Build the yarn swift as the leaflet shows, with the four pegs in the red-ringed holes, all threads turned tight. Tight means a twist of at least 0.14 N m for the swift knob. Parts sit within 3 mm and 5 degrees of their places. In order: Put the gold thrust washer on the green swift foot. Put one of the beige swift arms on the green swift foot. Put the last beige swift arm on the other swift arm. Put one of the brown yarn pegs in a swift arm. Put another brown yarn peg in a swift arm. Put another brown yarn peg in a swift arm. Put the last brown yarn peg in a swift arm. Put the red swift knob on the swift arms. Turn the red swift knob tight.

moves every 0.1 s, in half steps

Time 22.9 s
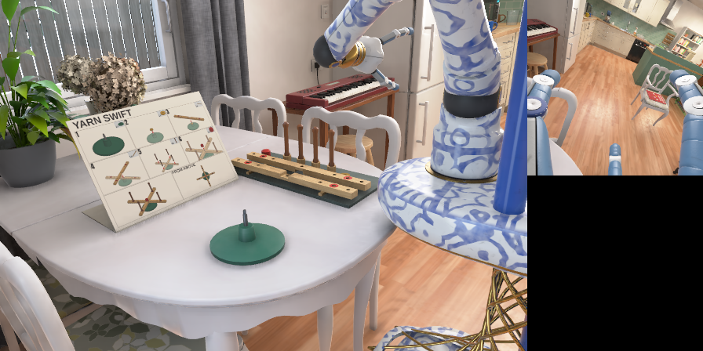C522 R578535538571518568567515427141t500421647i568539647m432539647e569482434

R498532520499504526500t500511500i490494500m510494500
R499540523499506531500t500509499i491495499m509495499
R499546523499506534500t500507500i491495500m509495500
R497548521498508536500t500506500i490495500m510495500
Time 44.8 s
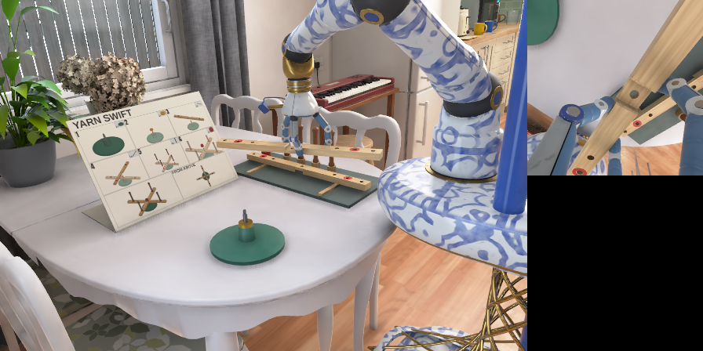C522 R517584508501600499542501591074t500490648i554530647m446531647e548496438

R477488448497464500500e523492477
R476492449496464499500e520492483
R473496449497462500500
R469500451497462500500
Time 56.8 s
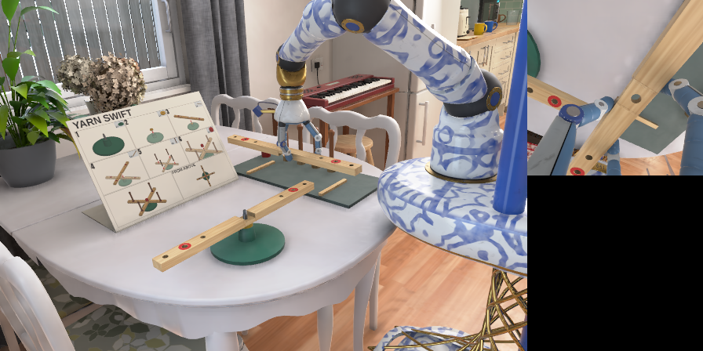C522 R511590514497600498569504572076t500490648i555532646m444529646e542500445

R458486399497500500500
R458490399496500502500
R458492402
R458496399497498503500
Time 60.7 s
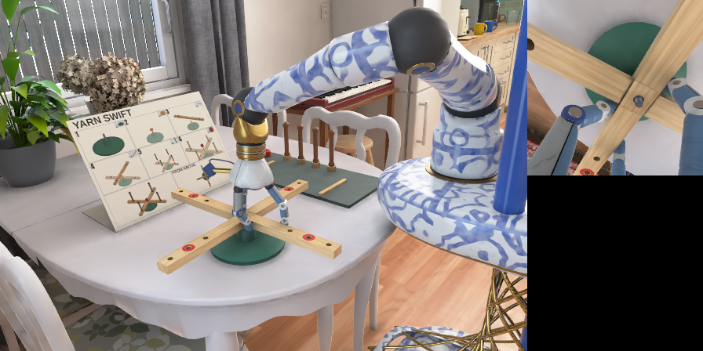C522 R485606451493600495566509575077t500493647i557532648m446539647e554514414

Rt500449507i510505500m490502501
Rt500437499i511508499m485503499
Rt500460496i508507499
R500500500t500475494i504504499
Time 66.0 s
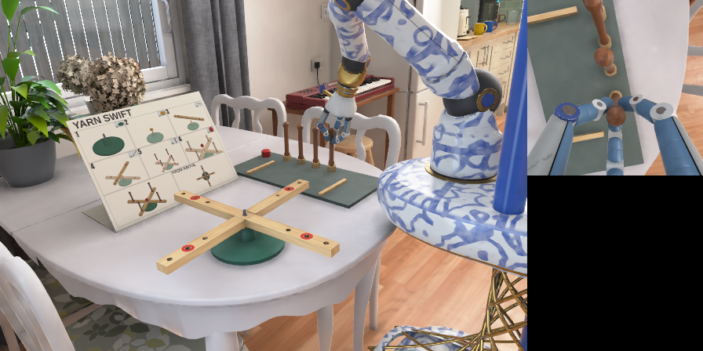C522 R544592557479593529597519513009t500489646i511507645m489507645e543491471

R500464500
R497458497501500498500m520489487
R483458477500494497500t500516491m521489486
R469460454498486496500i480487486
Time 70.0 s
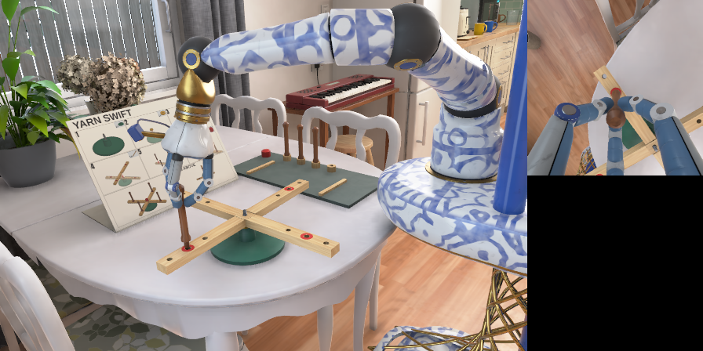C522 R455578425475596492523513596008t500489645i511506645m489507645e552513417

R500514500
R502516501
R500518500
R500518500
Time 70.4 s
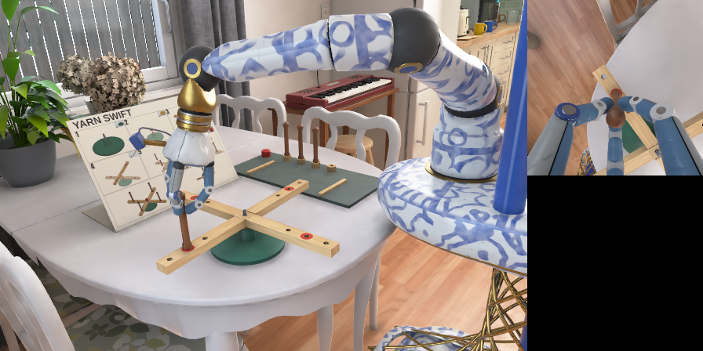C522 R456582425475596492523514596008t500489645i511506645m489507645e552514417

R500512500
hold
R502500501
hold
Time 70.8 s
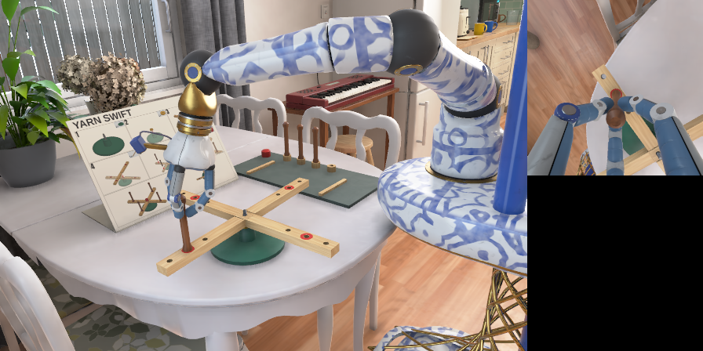C522 R456583425474596492523514596008t500489645i511506645m489507645e552515417

R500500500501500498500t500511494i484490490m517492490
R500498500t500504498i494497497m506497497
Rt500499500i501500500m499500500
R500496500t500499500i501501500m499501500
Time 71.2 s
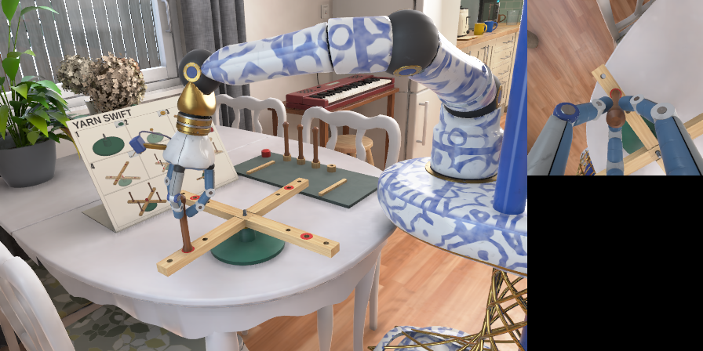C522 R456583425475597493523513597012t500488646i512507646m487507646e551515417

Rt500499500i501501500m499501500
R500496500t500498500i502501500m499501500
R500492500t500493500i505502500m495503500
R500476500t500487500i510506500m489506500
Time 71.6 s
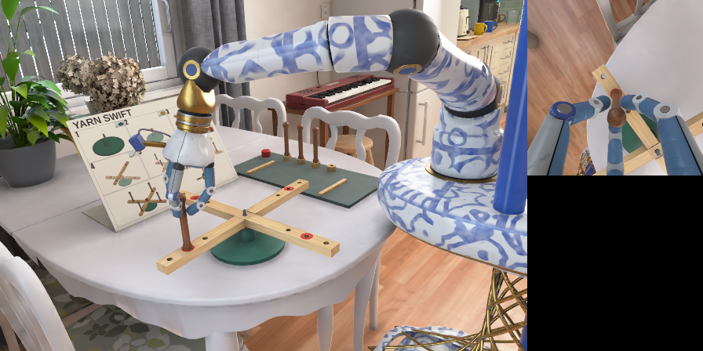C522 R456582425475597493523513597020t500483646i515509646m484509646e551514417

R500458503t500485501i512507501m487507501
R507444514500502500500m491505501
R517442529500506500500t500494500
R532456555501514498500
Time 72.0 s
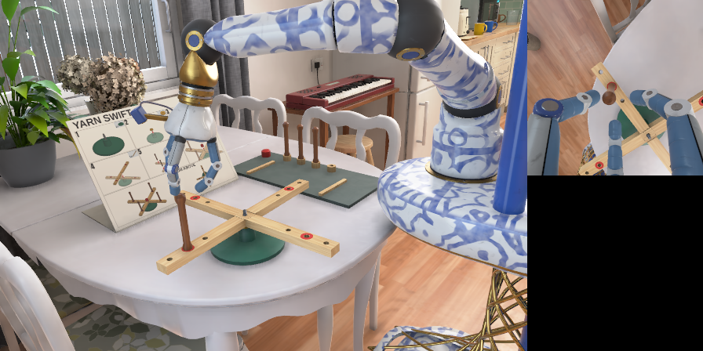C522 R458570430474596494526513596044t500470647i526515647m474515647e553509418

R545474579501520498500t500499500
R553488592500522497500i501500500
R556494594503524497500
R553498594503524497500
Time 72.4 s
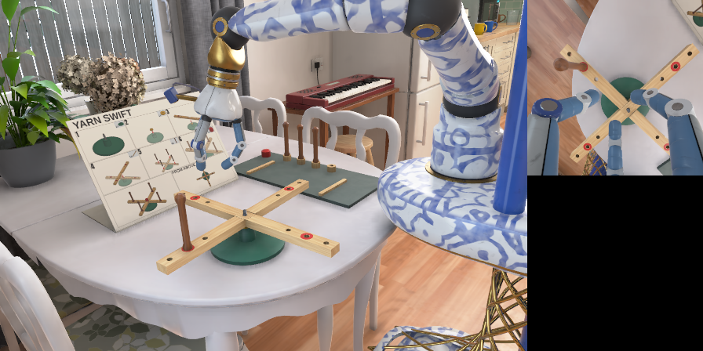C522 R469567450475597499542512590045t500469647i526515647m474515647e559502419

R553500594503524497500
R554502596503524497500
R553504594504524498500
R553504594503524500500
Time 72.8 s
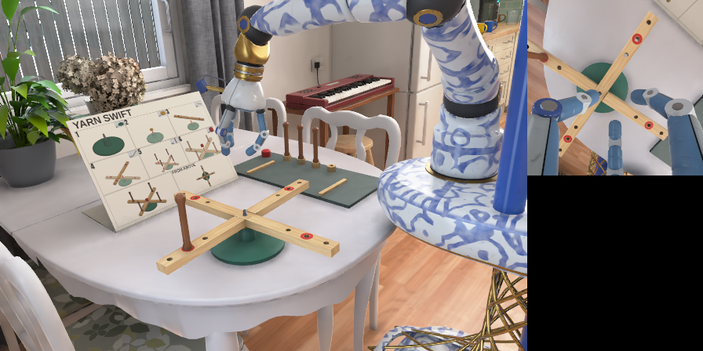C522 R479567468475597503556512582045t500469647i527515647m474515647e562497421

R553506594503524500500e495494512
R553508594503522500500e489496512
R553510594503522500500
R553508594503524500500
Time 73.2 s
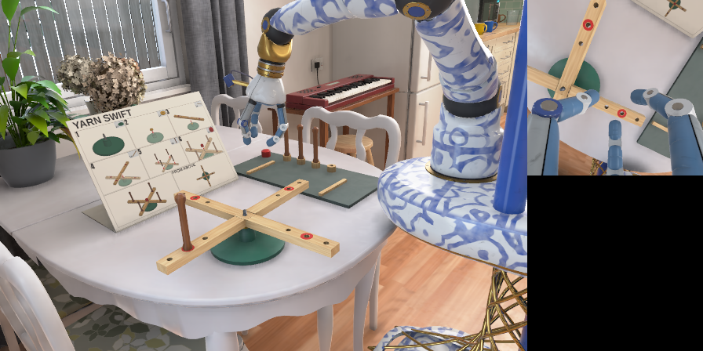C522 R491569489475597508569512572045t500469647i527515647m474515647e560495425

R553508594503524500500
R551510593504524501500
R551512593503524503500
R553512592503522503500
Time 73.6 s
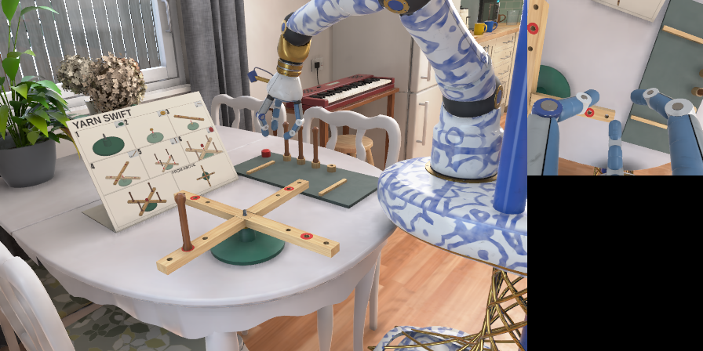C522 R503572513476596514582512556046t500469647i527515647m474515647e556493432

R553512592503522503500e470500543
R551514593503524503500
R551514593503524503500
R551514593503522503500
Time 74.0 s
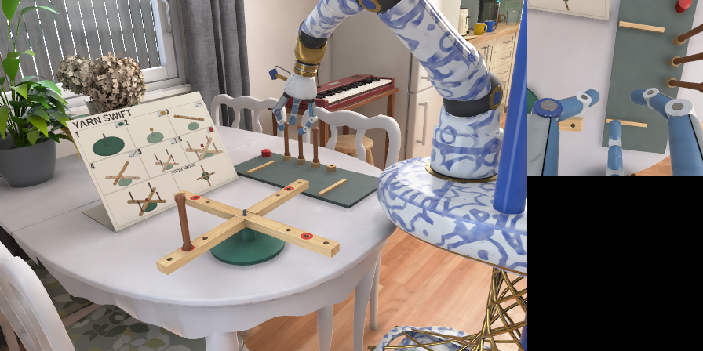C522 R515575534477595520590513542046t500469647i527515647m474515647e549492444

R553516592505522504500
R550518592503524505500
R550518592503524505500
R550520589503522505500e476512572
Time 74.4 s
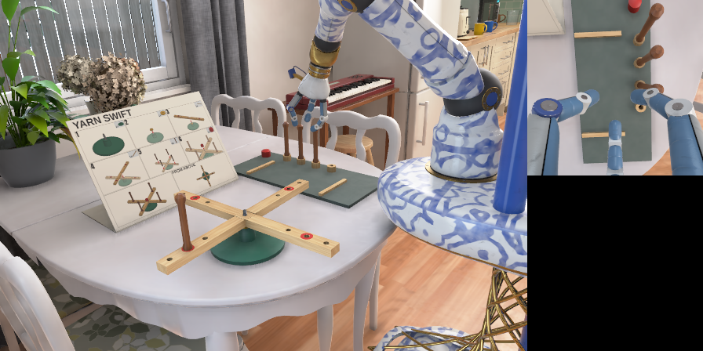C522 R525578552477594525595516527046t500469647i527515647m474515647e544492460

R546520581503520505500
R537518564503516503500
R526512547503512503500
R511506523
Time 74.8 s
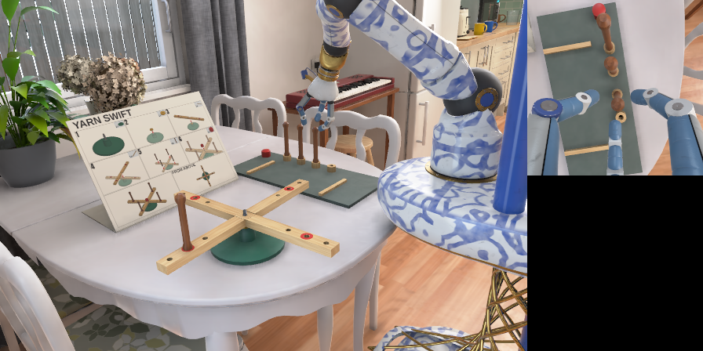C522 R533582567478593529597518516046t500469647i527515647m474515647e540495473

R505502507
hold
hold
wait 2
R498500499
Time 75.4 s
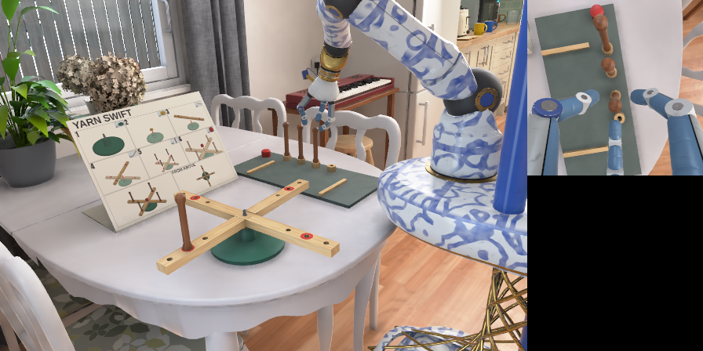C522 R533583567477593529597519515046t500469647i527515647m474515647e540495474

hold
hold
hold
R501512498t500506500i495497500m505497500
R503526497t500511500i490494500m510494500
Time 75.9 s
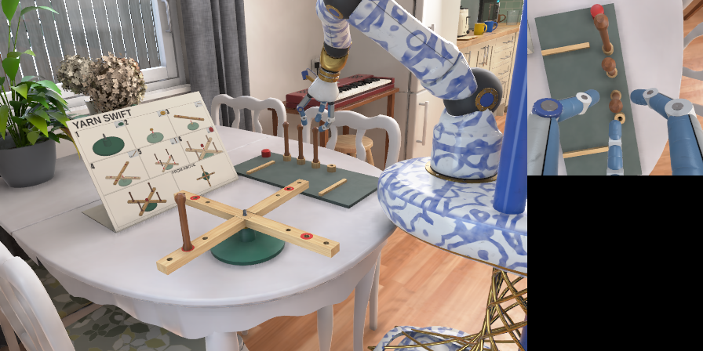C522 R533583567477593529597519515045t500469647i527515647m474515647e540495474

R504536498t500512500i489494500m511494500
R503538500t500512500i489494500m511494500
R500534500t500503499i495497498m504497498
R500526500t500510495i487493493m513493493
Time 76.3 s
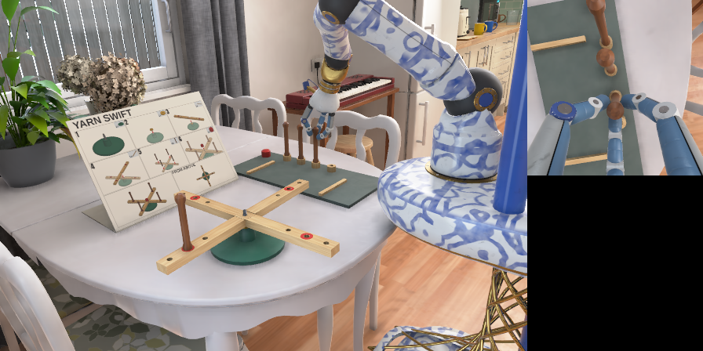C522 R534591567478593529597519515018t500484647i515509647m485509647e538498476

R500514500t500504500i497498500m503498500
Rt500507498i492495497m508496497
Rt500514494i483490490m515491491
Rt500519488i475486481m522487483
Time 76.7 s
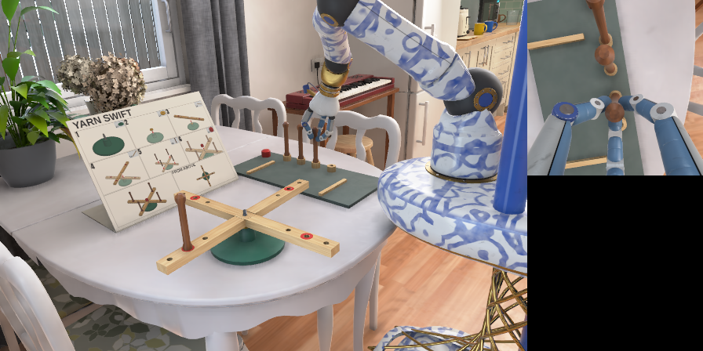C522 R534594567477593529597519515009t500487646i511507646m490506645e538498477

Ri476486482m521488485
hold
hold
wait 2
R500498500
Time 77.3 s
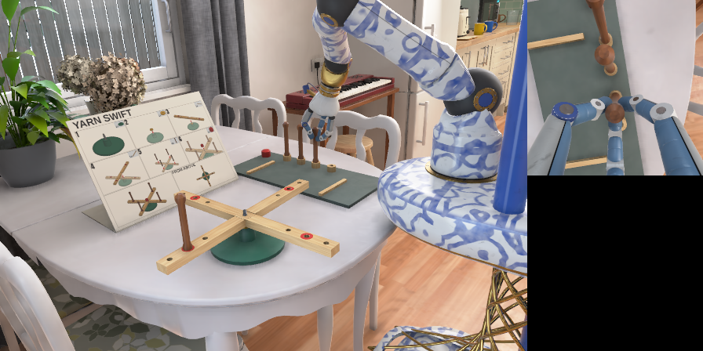C522 R534594567478593529597518515008t500487645i511507645m491506644e537499477

R500486500
R500474500
R500464500
R497458497
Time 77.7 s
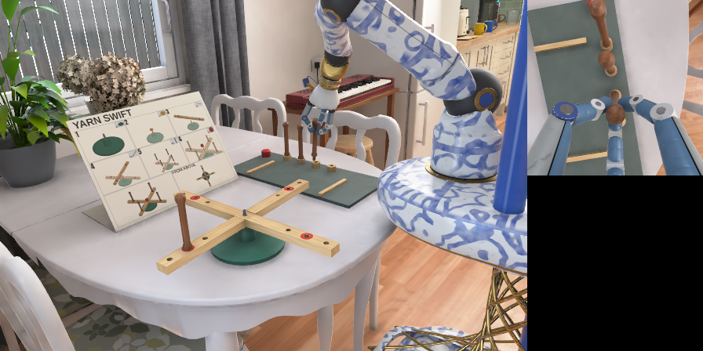C522 R534589567478593529597519515008t500488645i511507645m491506644e539496475

R482456481498496499500
R462456464500488497500
R444462448498482496500
R434470436498480496500
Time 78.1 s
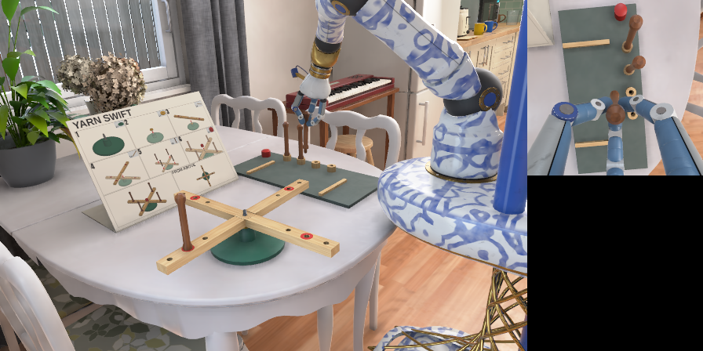C522 R524579558477594526595517525008t500488645i510507645m491506644e542493466

R428476431498480496500
R427480428497478497500
R427482428497478497500t500517490i477485482e507508450
R426482430497478497500
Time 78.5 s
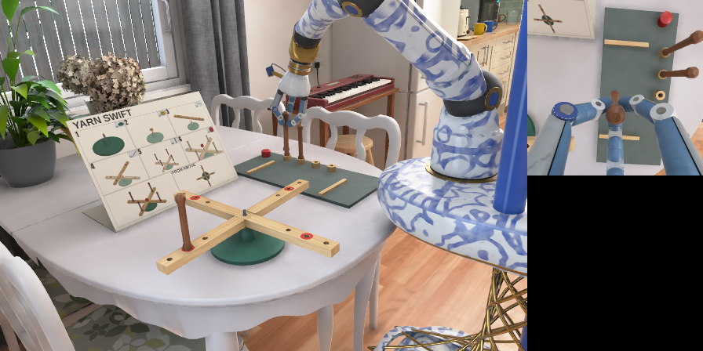C522 R510575544476594522591515538008t500488645i510507645m491506644e544494453

R426486430497478497500
R426488430497478497500
R427488428498478499500
R426490430497478500500
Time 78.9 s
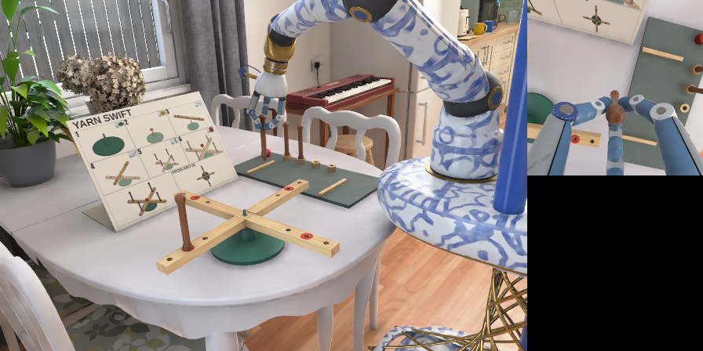C522 R494572527475595517584513552008t500488645i510507645m491506644e545496445

R426492430497476500500
R425494428498476499500
R426494427499478502500
R426496430499478502500
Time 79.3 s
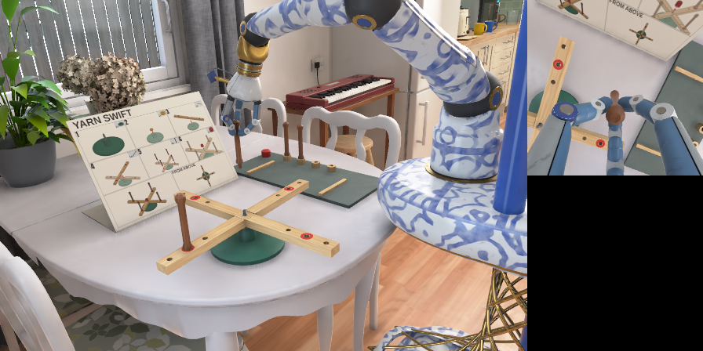C522 R475570509473596511573513567008t500488645i510507645m491506644e545498441

R426500430499478502500
R425504428499478502500
R428508431499478502500i477484481m520489486
R434510436497480503500
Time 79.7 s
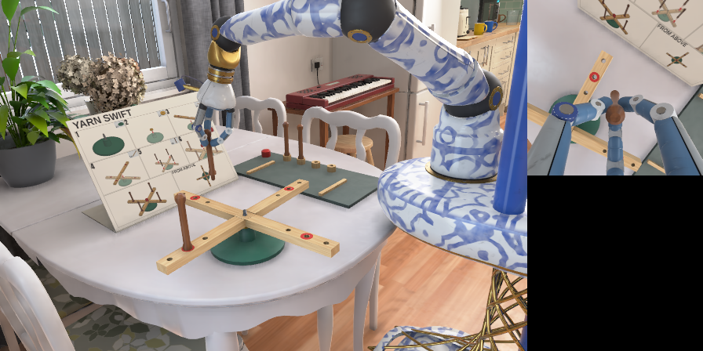C522 R461571495472596507562513577008t500488645i510507645m491506644e542504440

R447512451497484503500
R465512467499488502500
R482508484
hold
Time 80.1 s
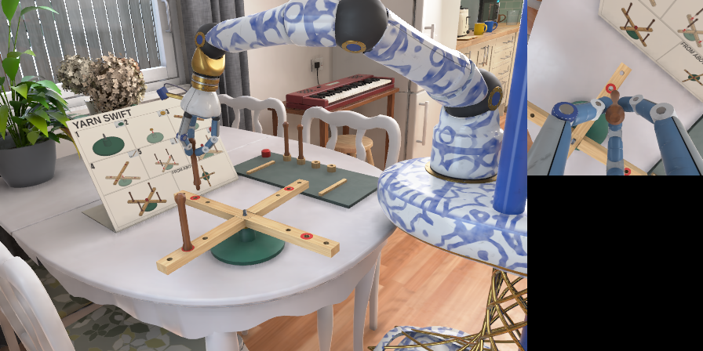C522 R453574487472596503555513583008t500488645i510506645m491506644e539507440

hold
R502498501499500502500
R500500500
R492508493
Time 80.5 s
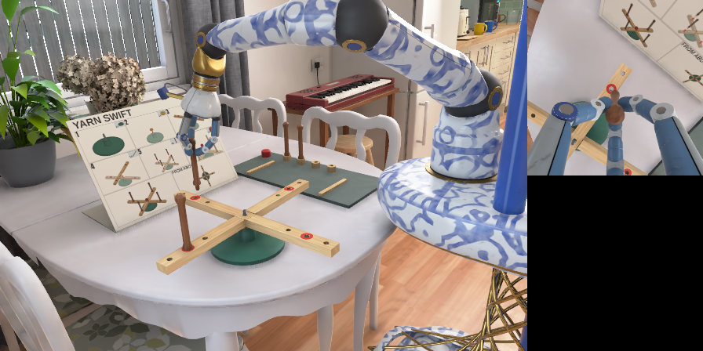C522 R452574486471596503555514582008t500488645i510506645m491506644e539507440

R488516487
R491518489
R497516495500500503500
R500516500
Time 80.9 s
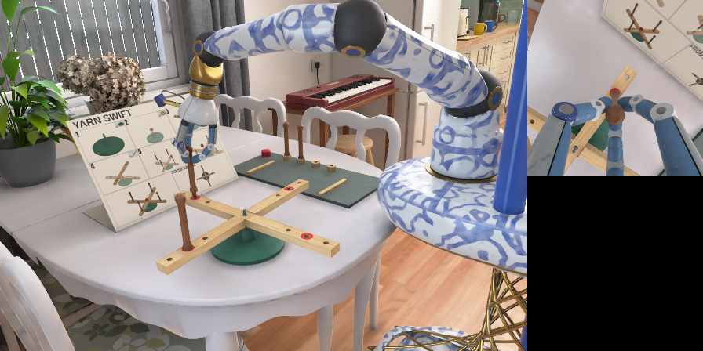C522 R451578484470595503555515583008t500488645i510506645m491506644e538509440

R500516500
R500520500
R500520500
R500512500
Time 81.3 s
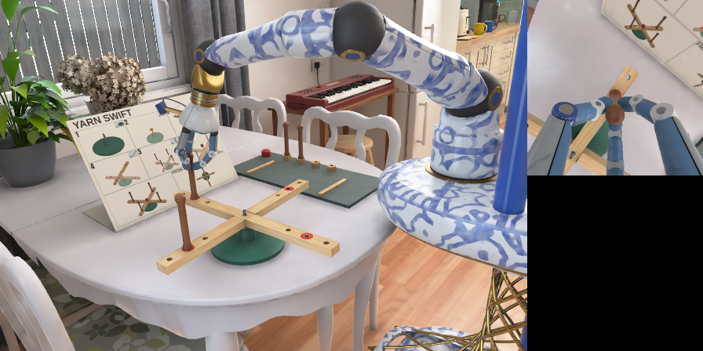C522 R451582484470595503555515583008t500488645i510506645m491506644e537511439

hold
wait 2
Rt500509496i488491492m511495494
Rt500499500i499500500m501500500
R500498500i501500500m499500500
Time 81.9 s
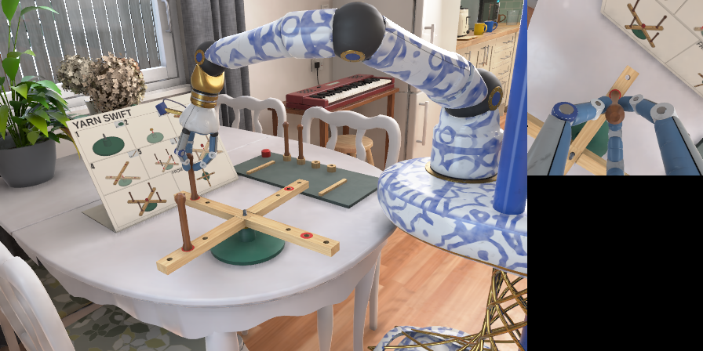C522 R451582484470595503555515583010t500486646i511507645m490506645e537511439

R500496500t500499500i501501500m499501500
Rt500499499i501501499m498501499
R500492500t500498499i502501499
R502476501t500490500i508505500m491505501
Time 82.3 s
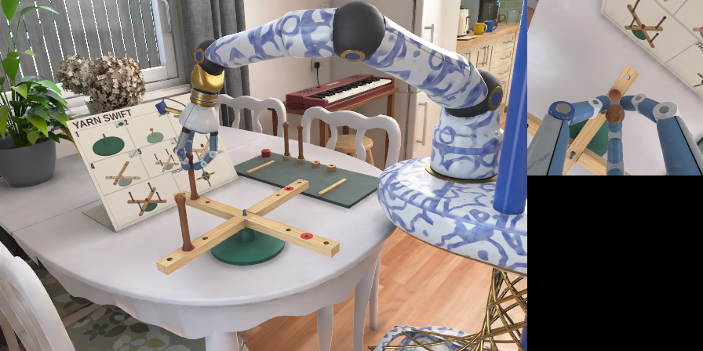C522 R450581484470595503555515582014t500484645i513508645m488507644e538511439

R502460501t500485501i513507501m486508502
R506446505500502500500m487507502
R514440518500504497500
R534452543500510497500
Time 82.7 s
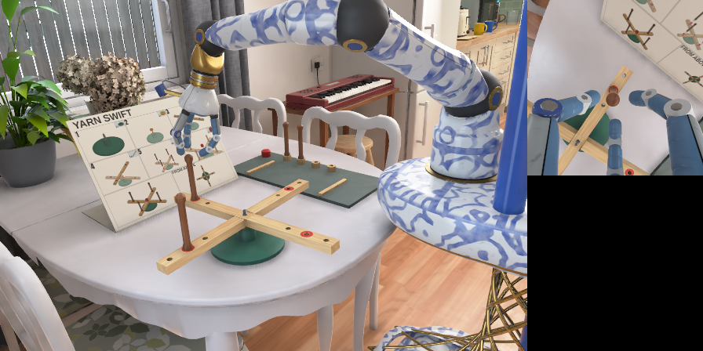C522 R452571486470595503556514582043t500470646i525515646m475514646e539506441

R552472568500518500500m498501500
R562488578500520500500
R563496580500520497500
R563500580500520497500
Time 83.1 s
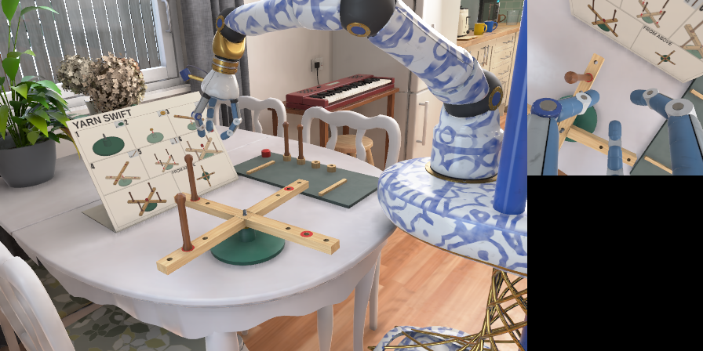C522 R463567500471595507565515574045t500469646i526515646m473515646e542501443

R565502581501520498500i501500500
R563506580501522498500
R562508581501522498500
R563510580501520498500
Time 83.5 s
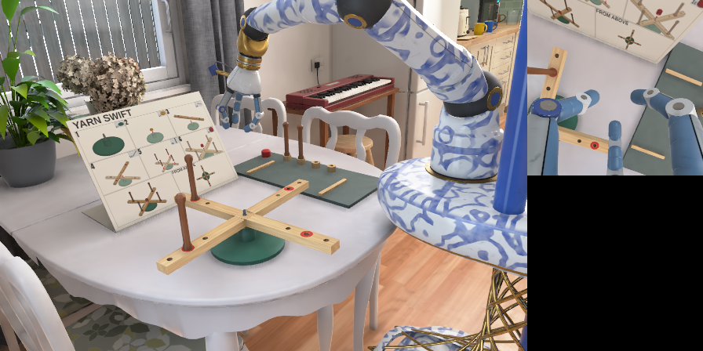C522 R478568521473596512578515561046t500469646i527515646m473515646e542498448

R562512578500520500500
R562512578502520501500
R563514580503520500500
R562516578503522500500
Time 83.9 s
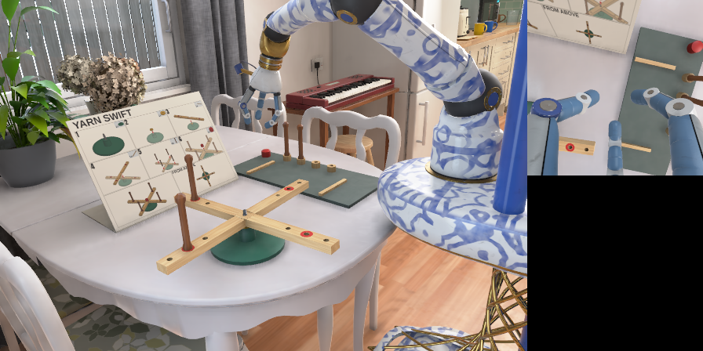C522 R492571538474595516586515549046t500469646i527515646m473515646e541497455

R560518580502522501500
R562518578502520501500
R562518578502520501500
R560520577502520501500
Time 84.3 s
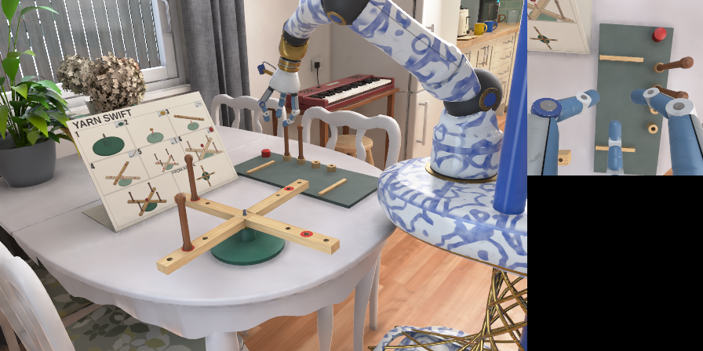C522 R506575556476595520592516535046t500469646i527515646m473515646e538497466

R560524577503520503500
R559526576503520503500
R554526569502518501500
R542522553502514501500
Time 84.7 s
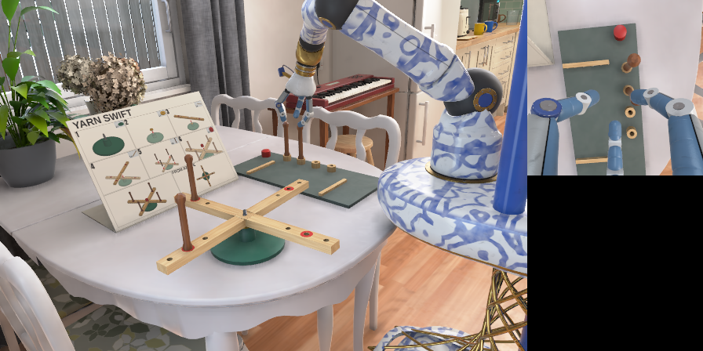C522 R517580571478594524596517523046t500469646i527515646m473515646e537500479

R529516536503510503500
R517508517502506501500
hold
hold
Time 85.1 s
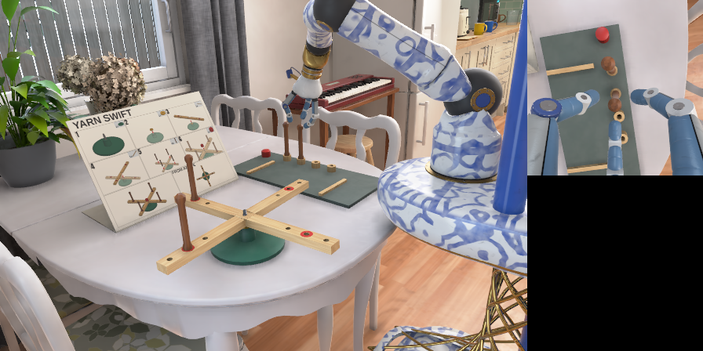C522 R523583578478594526597518517046t500469646i527515646m473515646e536501483

hold
hold
Re516480506
Re535456515
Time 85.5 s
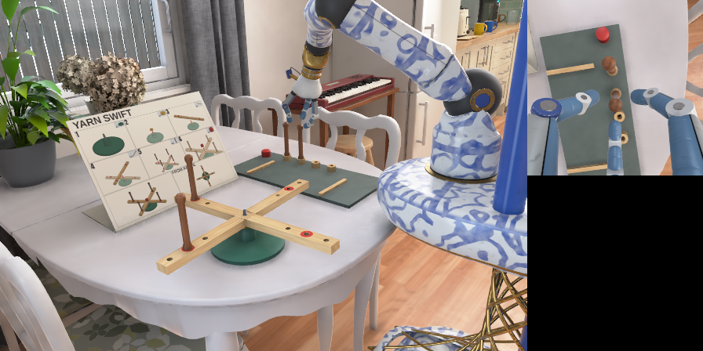C522 R522583578478594526597518517046t500469646i527515646m473515646e538500483

Re544448520
Re547452523
R498502499t500503500i497499500m503498500e541462520
R498514499501500498500t500508500i492496500m508496500e519486512
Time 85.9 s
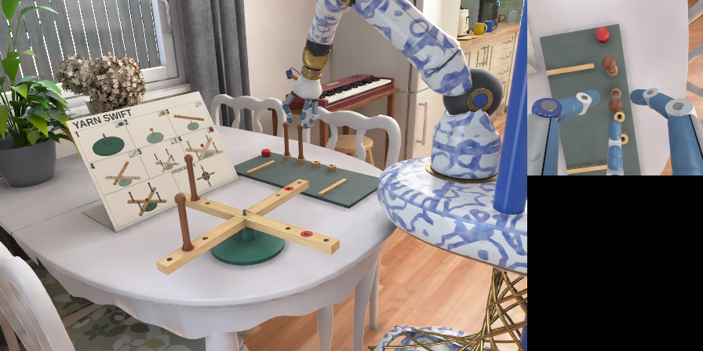C522 R522584578478594527597518516043t500471646i526515646m474515646e547490488

R500528497t500511500i490495500m510494500
R500536497501500498500t500511500i490494500m510494500
R500536500t500511500i490494500m510494500
R500534500t500503499i496497498m505497498
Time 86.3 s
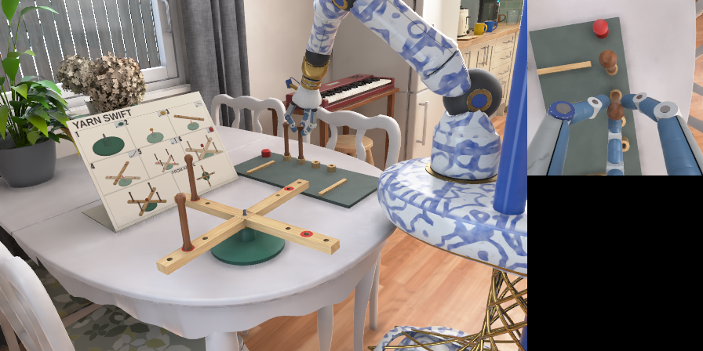C522 R522591577479594527597517517016t500485646i514508647m486508647e546492490

R502526501t500499500i499500500m501500500
Rt500503500i497499500m502499500
R501502498t500508497i491495496m509495496
Rt500499500i501500500m500500501
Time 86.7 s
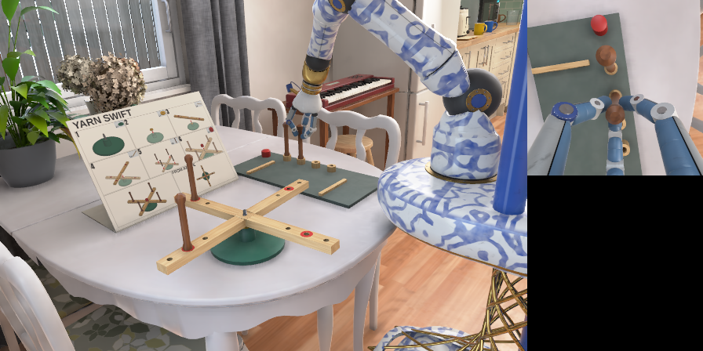C522 R523594577479594527597517517011t500487646i512507646m489507646e545493491

R500500500t500501500i497498499m503498499
Rt500510496i487493493m512493493
Rt500517492i480488487m520489487
Rt500514493i483490489m517490489
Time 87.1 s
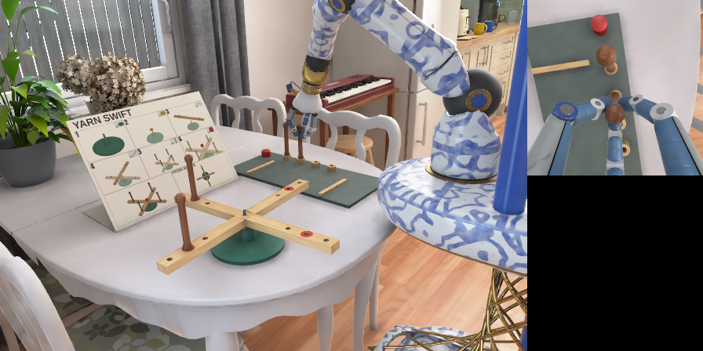C522 R523594577479594527597517517009t500487646i511507645m490506645e545493491

hold
Rt500513493i483489489
R500496500m517491489
R500484500
R500472500t500514492i482489488
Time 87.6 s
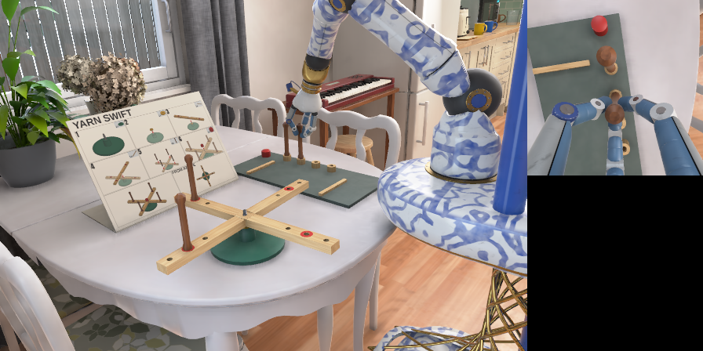C522 R523593577479594527597517516009t500487646i511506645m490506645e545493490

R500462500m518490488
R499456492500498500500t500515492
R498456466500490497500t500515491i480488486m519489486
R496460438498482496500t500516491i480487486m520489486e531460456
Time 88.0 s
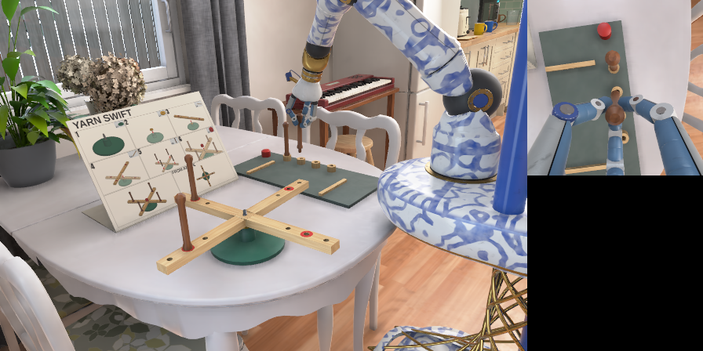C522 R522584574479594527597516520009t500487645i511507645m490506645e548488485

R495468415498478496500t500517490i478486484m522488485e540454445
R495474400497474495500t500518490i477486483m522487484e546456436
R495478394497470492500e550462437
R495480394497470492500t500518489
